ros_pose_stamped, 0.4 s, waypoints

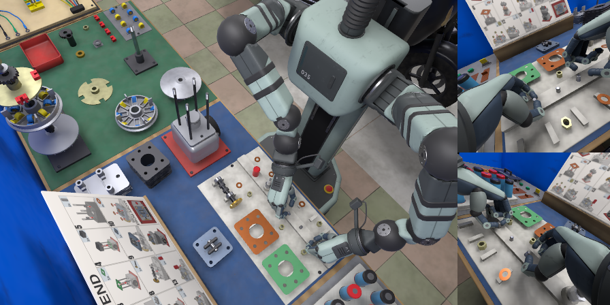R 403 207 23, -12 48 -87, 97 23 0, 9, tips 14 24 90, 14 55 92, 5 36 62, -8 33 56. L 412 306 12, -3 -50 -87, -100 6 0, 0, tips 15 -29 90, 16 -46 92, 6 -37 56, -8 -35 50. Base. Camera 744 301 880, -34 -35 -88, -76 64 4
right_pose: {position: {x: 0.4031, y: 0.2066, z: 0.0230}, orientation: {x: -0.598, y: -0.759, z: -0.158, w: 0.202}}
right_gripper: {position: 0.0087}
right_thumb: {thumb_x: 0.0142, thumb_y: 0.0243, thumb_z: 0.0905}
right_index: {index_x: 0.0144, index_y: 0.0550, index_z: 0.0917}
right_middle: {middle_x: 0.0049, middle_y: 0.0361, middle_z: 0.0625}
right_ring: {ring_x: -0.0081, ring_y: 0.0334, ring_z: 0.0557}
left_pose: {position: {x: 0.4115, y: 0.3057, z: 0.0120}, orientation: {x: 0.663, y: -0.704, z: 0.177, w: 0.187}}
left_gripper: {position: 0.0000}
left_thumb: {thumb_x: 0.0146, thumb_y: -0.0293, thumb_z: 0.0904}
left_index: {index_x: 0.0156, index_y: -0.0458, index_z: 0.0919}
left_middle: {middle_x: 0.0056, middle_y: -0.0370, middle_z: 0.0561}
left_ring: {ring_x: -0.0084, ring_y: -0.0348, ring_z: 0.0502}
base: {forward: 0.0000, left: 0.0000, turn_left: 0.000}

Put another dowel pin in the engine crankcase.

right_pose: {position: {x: 0.4024, y: 0.2150, z: 0.0090}, orientation: {x: -0.598, y: -0.759, z: -0.159, w: 0.202}}
right_gripper: {position: 0.0082}
right_thumb: {thumb_x: 0.0142, thumb_y: 0.0243, thumb_z: 0.0906}
right_index: {index_x: 0.0141, index_y: 0.0543, index_z: 0.0913}
right_middle: {middle_x: 0.0053, middle_y: 0.0357, middle_z: 0.0620}
right_ring: {ring_x: -0.0082, ring_y: 0.0335, ring_z: 0.0553}
left_pose: {position: {x: 0.4110, y: 0.3053, z: 0.0114}, orientation: {x: 0.663, y: -0.703, z: 0.176, w: 0.187}}
left_gripper: {position: 0.0010}
left_thumb: {thumb_x: 0.0152, thumb_y: -0.0316, thumb_z: 0.0891}
left_index: {index_x: 0.0166, index_y: -0.0423, index_z: 0.0904}
left_middle: {middle_x: 0.0056, middle_y: -0.0370, middle_z: 0.0567}
left_ring: {ring_x: -0.0084, ring_y: -0.0348, ring_z: 0.0501}
base: {forward: 0.0003, left: -0.0003, turn_left: 0.000}
